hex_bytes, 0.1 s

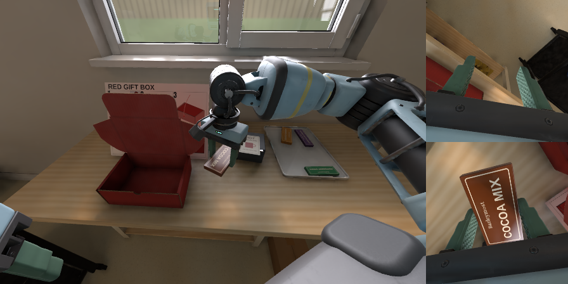R 28 303 299, 0 100 0, -84 0 54, 57. L -237 237 23, 0 100 0, -91 0 -42, 60. Base. Head -25 39. Camera 438, 0 63 78, 100 0 0

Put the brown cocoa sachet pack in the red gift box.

8C692F80080C7F66DF95D800800800800800800733800800800800800
